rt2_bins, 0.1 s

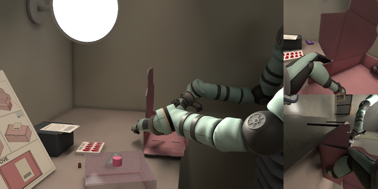R 502 -268 803, 72 -1 -69, 1 100 0, 5, tips 10 31 103, 18 48 104, 3 49 103. L 546 -57 822, -11 -81 -58, -99 14 -1, 77, tips 12 6 105, 18 -85 105, 3 -84 105. Base. Camera 424 883 1120, 16 -97 -17, -99 -17 3

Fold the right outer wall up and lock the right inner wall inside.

0 128 128 129 127 128 129 254 128 128 128 128 128 128 128 128 128 128 137 131 123 140 129 3 128 128 128 128 128 128 128 128 128 128 128 128
